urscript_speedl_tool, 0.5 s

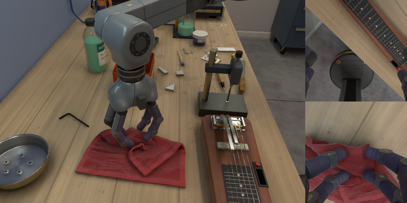R -41 471 462, 1 100 0, 89 -1 45, 30, tips 22 -25 176, 22 24 176, -22 21 175, -22 -23 175. L 265 229 102, 0 100 0, -64 0 77, 151, tips 22 88 176, 22 -88 176, -22 -88 176, -22 88 176. Camera 504, 1 62 79, 100 -1 0

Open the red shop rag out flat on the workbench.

speedl(in_tool([0.012, -0.050, -0.072, 0.00, 0.00, 0.36]), a=5) # right
rq_move(212) # right
set_thumb([0.000, 0.011, -0.003]) # right
set_index([0.000, -0.016, -0.006]) # right
set_middle([0.000, -0.018, -0.005]) # right
set_ring([0.000, 0.018, -0.005]) # right
speedl(in_tool([0.000, 0.000, 0.000, 0.00, 0.00, 0.00]), a=5) # left
rq_move(0) # left
set_thumb([0.000, 0.000, 0.000]) # left
set_index([0.000, 0.000, 0.000]) # left
set_middle([0.000, 0.000, 0.000]) # left
set_ring([0.000, 0.000, 0.000]) # left
